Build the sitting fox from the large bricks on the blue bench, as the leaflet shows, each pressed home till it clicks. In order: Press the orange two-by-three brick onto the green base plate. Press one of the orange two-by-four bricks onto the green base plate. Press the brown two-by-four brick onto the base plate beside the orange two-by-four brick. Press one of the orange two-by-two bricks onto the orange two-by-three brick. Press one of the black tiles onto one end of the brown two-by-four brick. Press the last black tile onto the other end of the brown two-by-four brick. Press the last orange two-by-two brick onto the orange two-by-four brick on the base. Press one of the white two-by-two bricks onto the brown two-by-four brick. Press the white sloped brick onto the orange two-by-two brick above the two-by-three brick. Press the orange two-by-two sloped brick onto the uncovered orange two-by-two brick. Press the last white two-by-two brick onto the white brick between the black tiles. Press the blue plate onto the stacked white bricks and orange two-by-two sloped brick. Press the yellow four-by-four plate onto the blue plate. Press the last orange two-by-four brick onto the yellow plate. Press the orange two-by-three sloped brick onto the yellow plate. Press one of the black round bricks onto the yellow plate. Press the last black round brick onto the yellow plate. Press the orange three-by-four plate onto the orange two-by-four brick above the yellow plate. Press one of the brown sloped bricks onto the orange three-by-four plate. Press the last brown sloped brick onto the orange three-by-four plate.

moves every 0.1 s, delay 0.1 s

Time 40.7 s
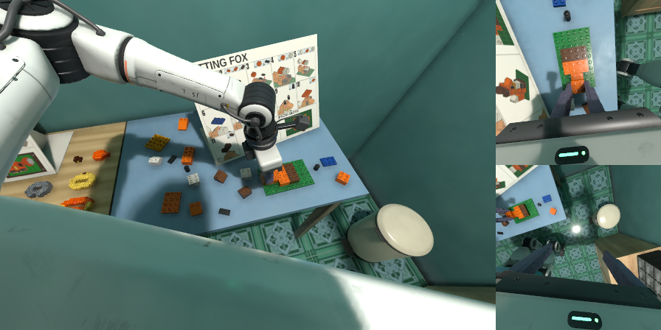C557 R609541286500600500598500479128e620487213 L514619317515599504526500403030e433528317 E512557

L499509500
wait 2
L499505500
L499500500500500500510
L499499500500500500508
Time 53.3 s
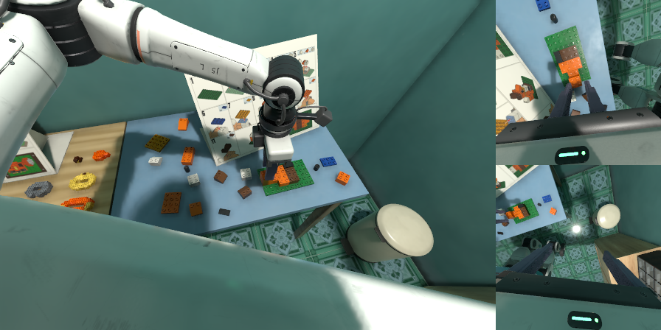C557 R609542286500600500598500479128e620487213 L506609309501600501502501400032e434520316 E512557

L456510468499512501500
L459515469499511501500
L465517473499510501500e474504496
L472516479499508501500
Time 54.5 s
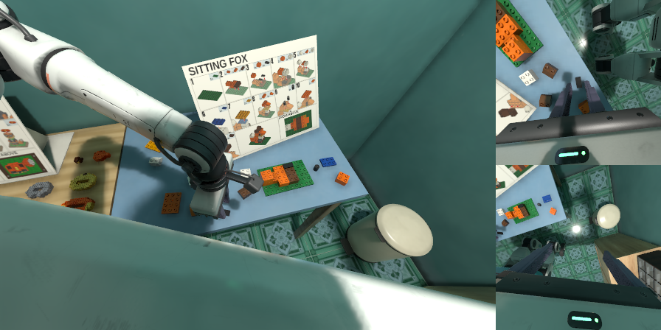C557 R609542286500600500598500479128e620488213 L482622292500600500479500402032e416527314 E512557

L500515500
L500509500
hold
hold
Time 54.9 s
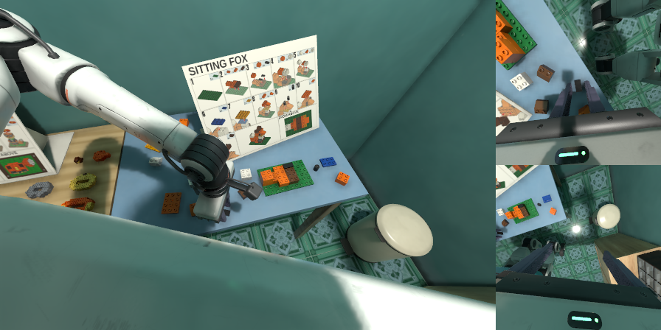C557 R609542286500600500598500479128e620488213 L482628292500600500478500402032e417530314 E512557

L500499500500500500480
hold
L500500500
hold
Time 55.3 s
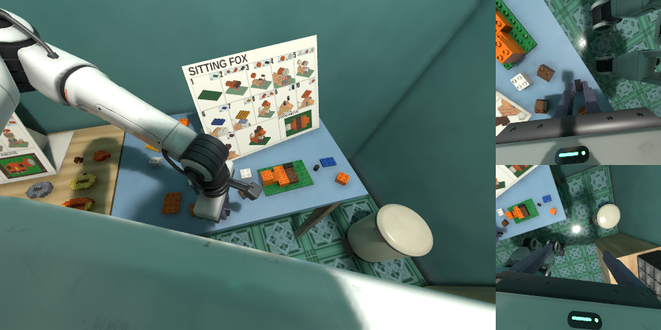C557 R609542286500600500598500479128e620488213 L482627292500600500478500402015e417530314 E512557

hold
hold
L508490501500498500496
L520481502500495500500
L537481505500491501500e536490507
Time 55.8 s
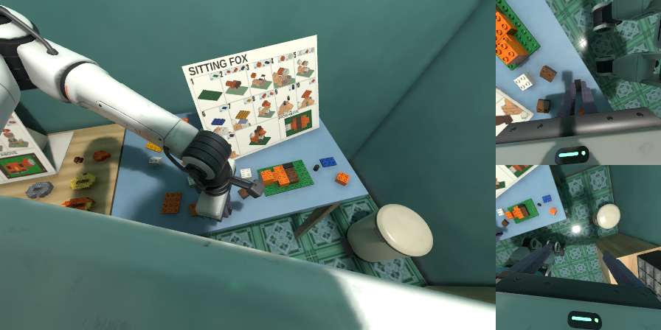C557 R609542286500600500598500479128e620487213 L488622293500600500484500401015e420528315 E512557

L551486508500487500500e547493508
L559489513500486500500
L559491519500486499500
L556493526500485499500
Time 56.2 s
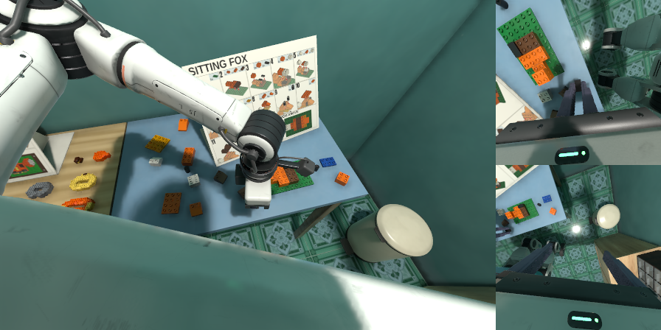C557 R609542286500600500598500479128e620488213 L513618299499600500505500400015e442527317 E512557

L551493533500486499500
L544495534501487499500
L535498531501489499500
L525503524501493499500
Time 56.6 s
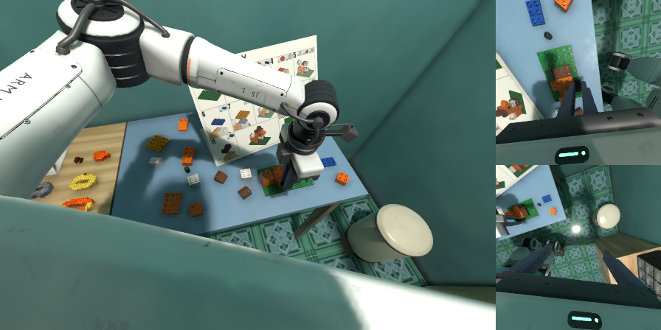C557 R609542286500600500598500479128e620488213 L530616311499600499522499403015e458530315 E512557

L516506517501496499500
L507505509
hold
hold
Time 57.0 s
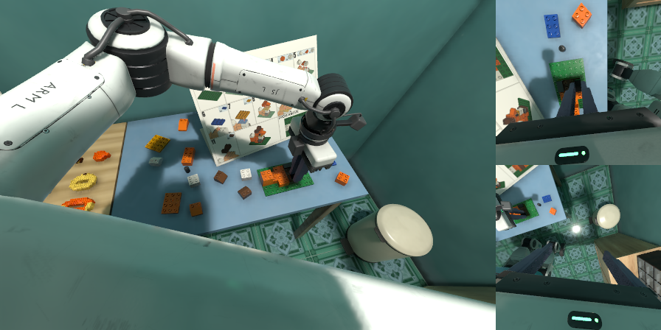C557 R609542286500600500598500479128e620488213 L534617316500600500526500403015e461532314 E512557

hold
L500503501
L500506501
L499508500
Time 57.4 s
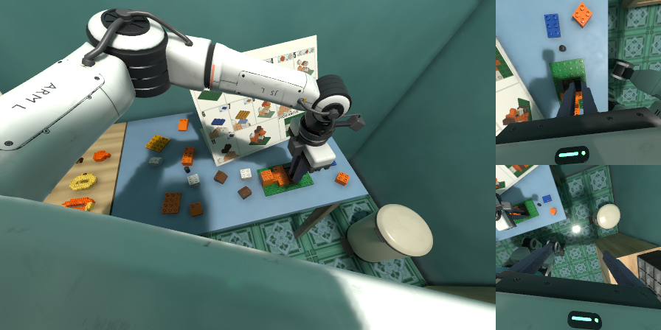C557 R609542286500600500598500479128e620488213 L534619316500600500526500403015e462532314 E512557

L500507500
L500508500
L500508500
L500507500
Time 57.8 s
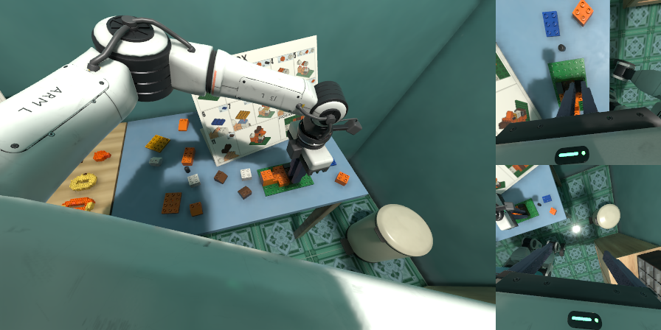C557 R609542286500600500598500479128e620488213 L534621316500600500526500403015e462534314 E512557

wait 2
L500503500
L500500500500499500510
L500499500500499500509
L500498500500500500500
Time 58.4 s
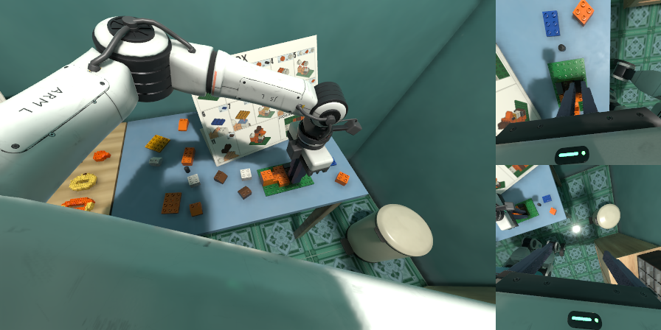C557 R609542286500600500598500479128e620488213 L534621316500600500527500404015e462533314 E512557

hold
hold
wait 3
R501501499
R505507497500501500500
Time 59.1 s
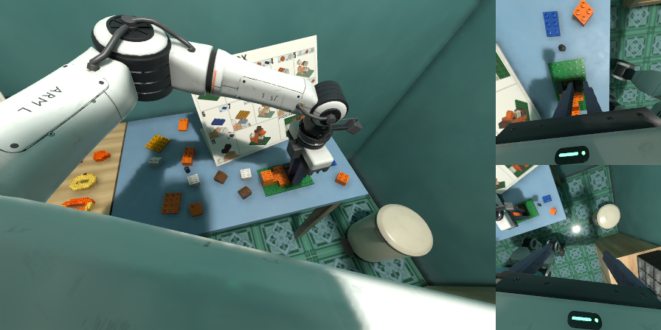C557 R609542286500600500598500479128e620488212 L534621316500600500526500403024e462533314 E512557

R513517492499503499500
R520528487498505499500
R523539483498506498500
R521549481498505498500
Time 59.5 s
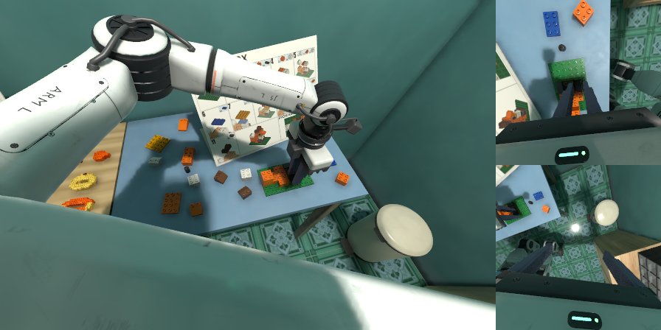C557 R617554280502600498596498472128e625496208 L534621316500600500526500404024e462533314 E512557

R515557480498504499500
R506561483498502500500
R496561487499499500500
R486557492500497500500e509547496
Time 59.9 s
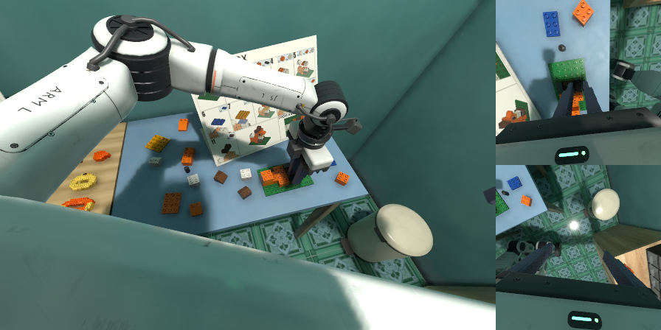C557 R620580273502600496595497470128e632517202 L534621316500600500526500403024e462533314 E512557

R478550497501496501500e506544501
R475541501502495501500e504540503
R476531503503495501500e503535504
R480520503503496501500e500524504
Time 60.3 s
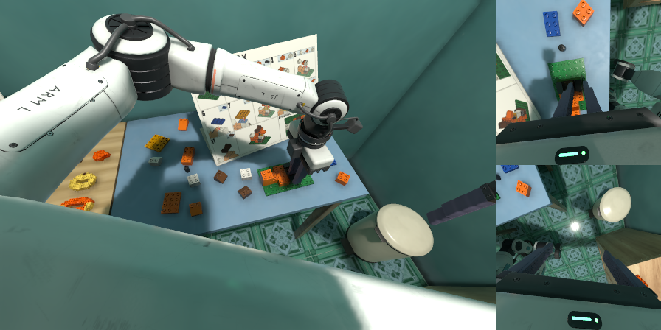C557 R610598273501600499597499476128e634534203 L534620316500600500526500404024e462533314 E512557

R487511503502497501500e500512502
Re500504501
hold
hold
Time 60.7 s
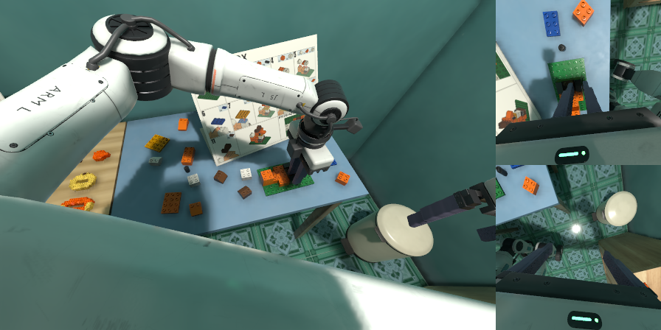C557 R606601274500600500598500479128e634538204 L534620316500600500526500404024e462533314 E512557

R494500508500502500500e496540516 L492492501500499500500
R487500518500504500460e493560531 L483484503500497500505
R478505530500506500460e489552547 L469481507500491500500
R471511539499509500460e488533555 L454481509500484500513
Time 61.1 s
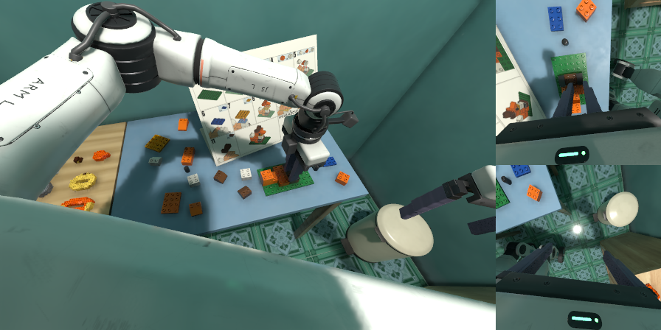C557 R599603283500600500596500472109e631556215 L524613318500600500536500407037e453529316 E512557

R466516545499511500460e488516557 L445481511500481500500
R465518547500511500460e487506554 L441482512499481501508e444482499
R466519547501511500460e485500550 L440484511499480501500
R467519545501512500500e483498546 L440487511499480501503
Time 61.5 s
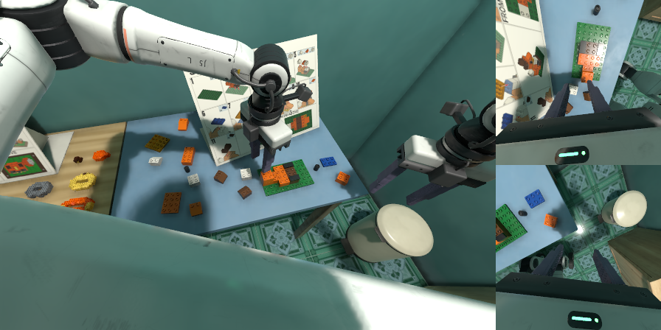C557 R586610301500600499591499458054e625560240 L502607322501600500559500419045e429521316 E512557

R470519540501511500500e480503539 L438491512499480501500
R475518534501509501500 L438493512500480501500
R482516525502506501500 L438496512500480501500
R488515516502503500500 L438500511499480501500
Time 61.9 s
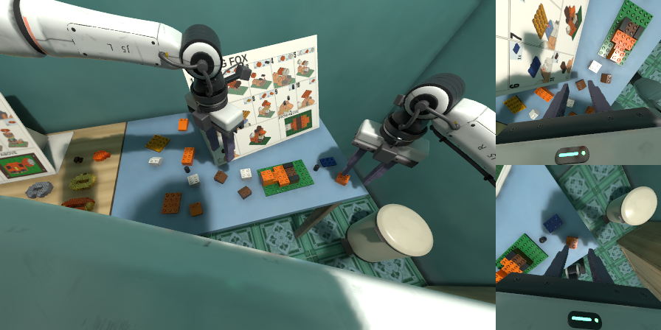C557 R575618316500600499584499446048e616563255 L475604328501600500580500440048e404520307 E512557

R494510508501502501500 L439503511499480501500
R498504503 L440506511500481501500
L446508510500483501500
L453508509500485501500e477505478
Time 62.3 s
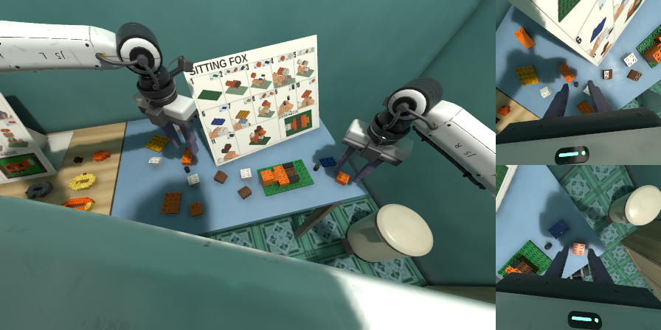C557 R574620318499600500583500445048e615564256 L449606332501600500594499466048e385524295 E512557

L465509507500490501500
L478510505500495501500
L489507502500498501500
L496503501
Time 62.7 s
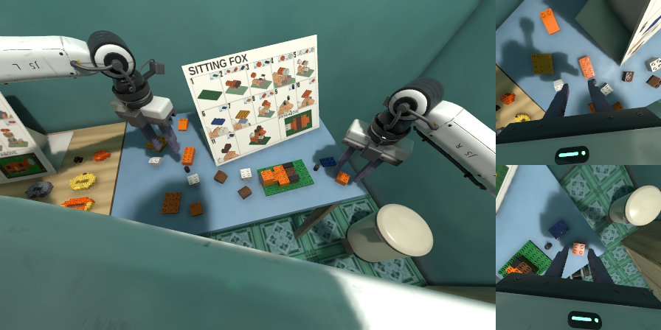C557 R574620318499600500583500445048e615564256 L438609334500600500597500476048e380526290 E512557

hold
hold
R500507500
R500513500500500499500
R500515500
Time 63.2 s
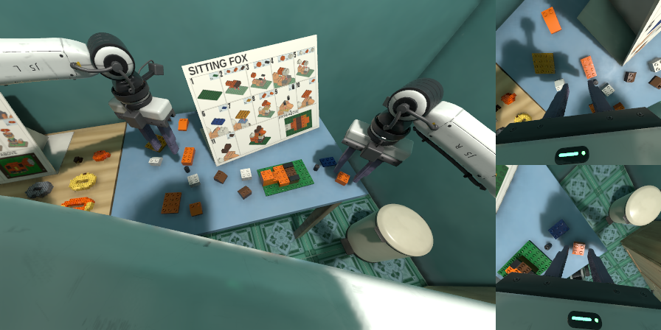C557 R574622318500600500583500444048e614565256 L438610335500600500597500476048e380526290 E512557

R500512500500500500460
R500507500500500500460
R500503500501500500460
hold
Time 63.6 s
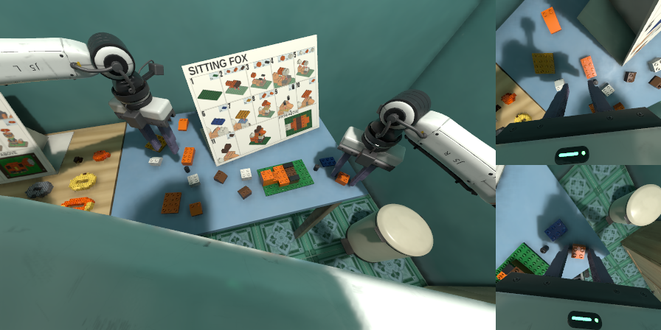C557 R574626318500600500583500445042e614566255 L438610335500600500597500476048e380526290 E512557

R500500500500501500469
R500500500
hold
hold
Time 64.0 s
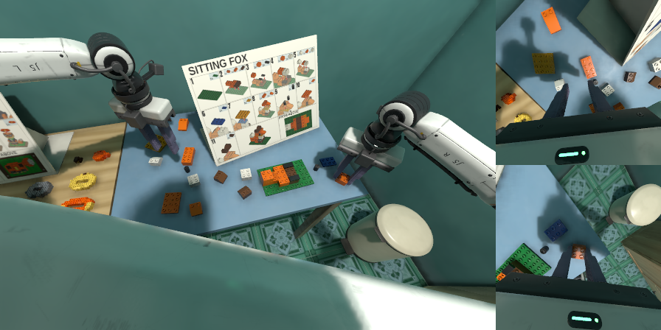C557 R574626318500600500583500444030e614566255 L438610335500600500597500476048e380526290 E512557

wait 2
R494492500500503500500
R484483500500507500500
R469481501500513500500
R456484502500519500500e482495525
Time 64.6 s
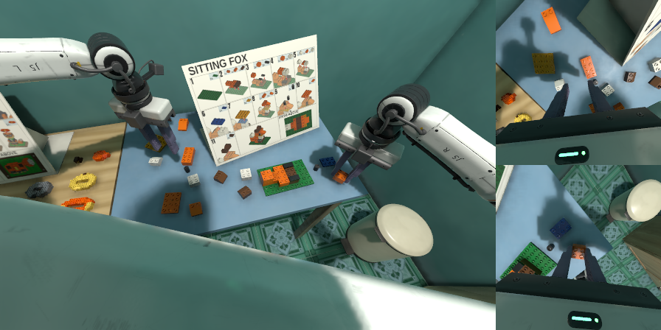C557 R567621318500600500576500435030e611566259 L438610335500600500597500476048e380526290 E512557

R449487502500522500500e480488529
R447490502500522501500e477486530
R447493501500522501500e473490528
R448494501500522501500e470492526
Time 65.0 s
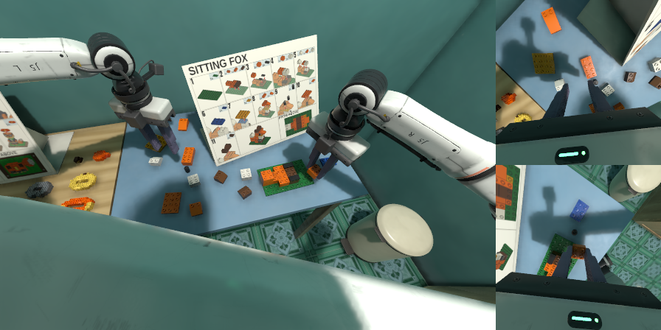C557 R544616319501600500550500414030e601561272 L438610335500600500597500476048e380526290 E512557

R455496501500519501500e472492522
R463498501500515501500e476496516
R473502501500510501500
R482505501500506500500
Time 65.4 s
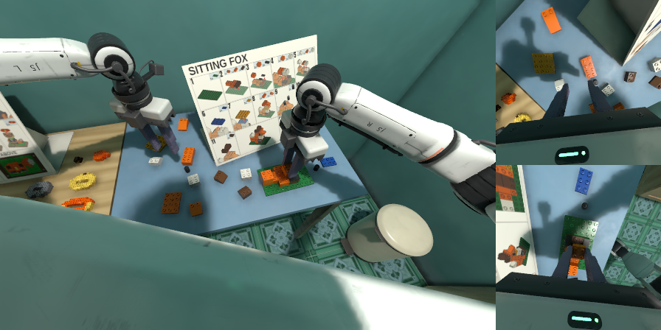C557 R527615320500600500529500404030e590559280 L438610335500600500597500476048e380526290 E512557

R491504500500503500500
hold
hold
hold
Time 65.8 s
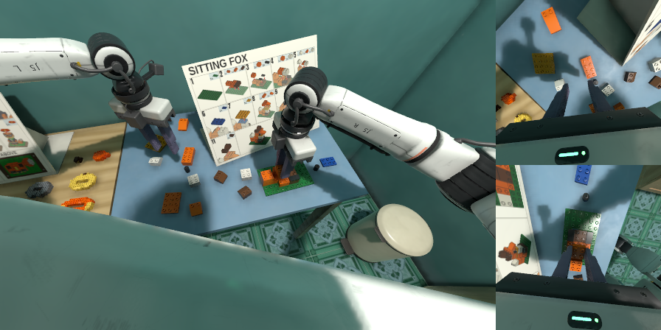C557 R525617320500600500527500404030e588560280 L438610335500600500597500476048e380526290 E512557

R501503500
R502506501
R501507501
R500506500
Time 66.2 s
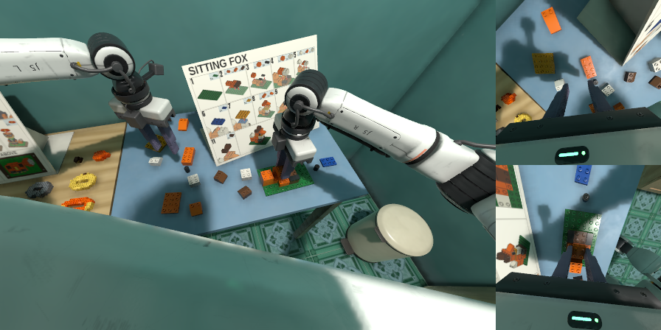C557 R525619320500600500526500404030e588561280 L438610335500600500597500476048e380526290 E512557

R500506500
R500507500500499500500
R500509500 L500500500
R500511500500500500500
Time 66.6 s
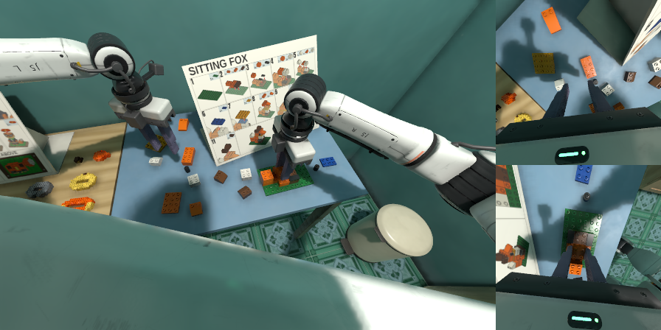C557 R525620320500600500527500404030e588561280 L438610335500600500597500476048e380526290 E512557

hold
hold
R500504500
R500500500500500500510
R500498500500500500508
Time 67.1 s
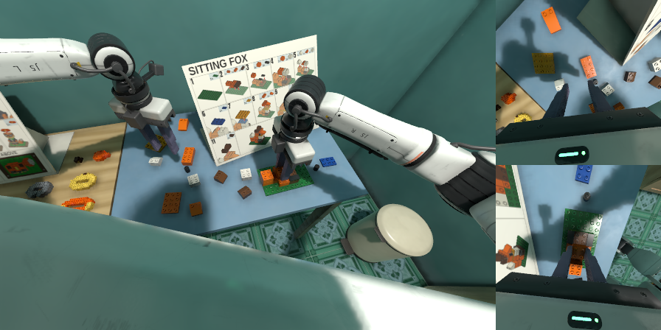C557 R525620320500600500527500404030e588561280 L438610334500600500597500476048e380526290 E512557

hold
hold
hold
hold
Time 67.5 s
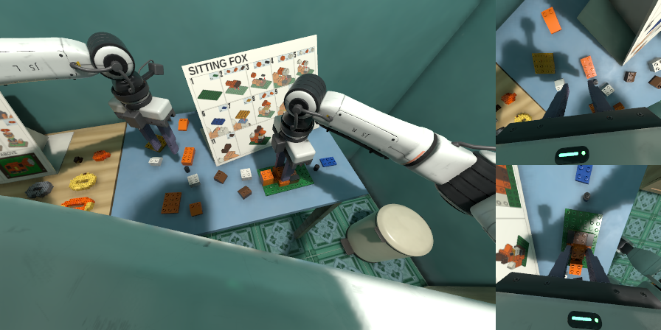C557 R525620320500600500527500404038e588561280 L438609335500600500597500476048e380526290 E512557

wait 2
R500490500
R497481500500500500503
R485482501500501500500
R471489502500503500506
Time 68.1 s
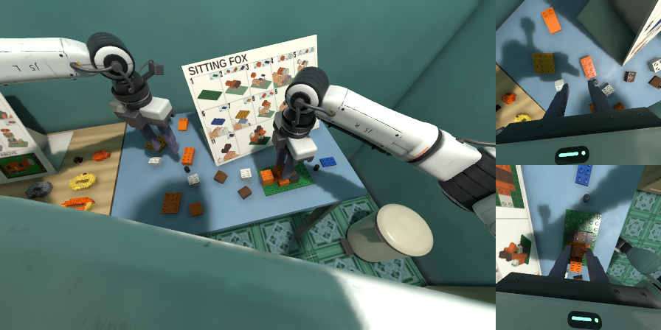C557 R524614320500600500527500404038e586558282 L438609335500600500597500476048e380526290 E512557

R459495503500504500500
R452500504500504500500
R456507503500504500500
R466514502501503500500
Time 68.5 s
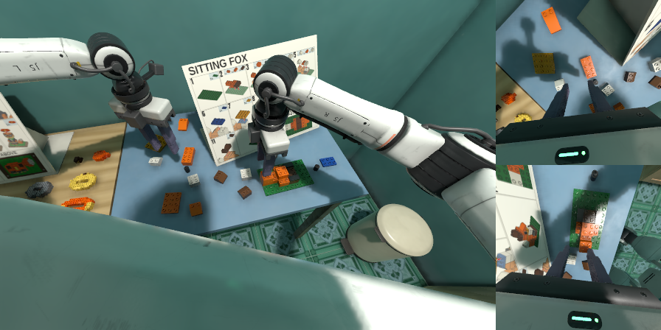C557 R504614321500600499521499402044e569557287 L438610335500600500597500476048e380526290 E512557

R479517502501502501500
R490516501500502501500
R497510500
hold
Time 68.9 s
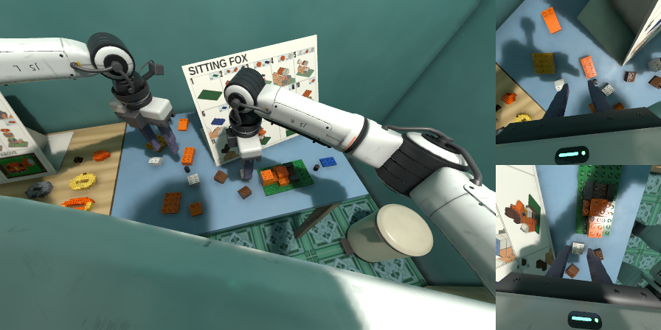C557 R498620322500600499518499402044e564560287 L438609335500600500597500476048e380526290 E512557

hold
hold
R501506500
R501512500
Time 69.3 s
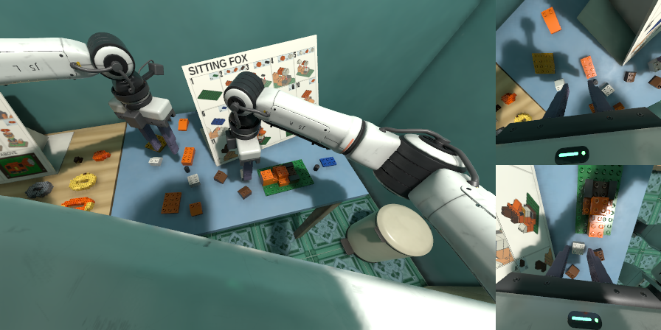C557 R498621322500600500518500402044e564560287 L438609335500600500597500476048e380526290 E512557

R500514500
R500512500501500500460
R500507500501500500460
R500503501500500500460
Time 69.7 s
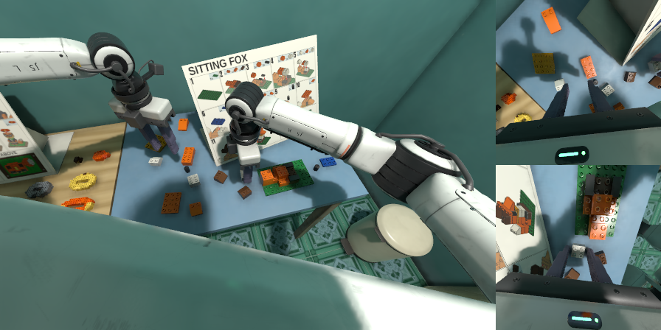C557 R498626322500600500518500402044e564562286 L438610335500600500597500476048e380526290 E512557

hold
hold
R500499500500500500469
hold
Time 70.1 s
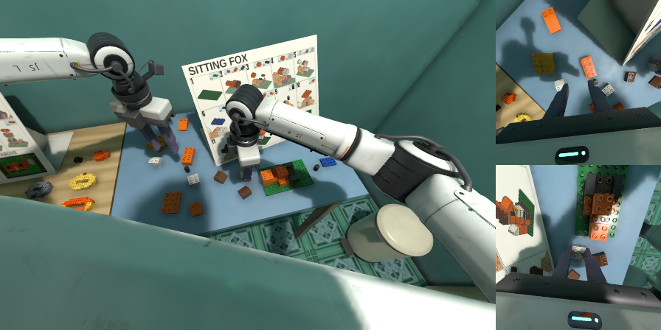C557 R498626322500600500518500402030e564562286 L438609335500600500597500476048e380526290 E512557

R500500500
hold
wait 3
R503488502
R507475505500499500500
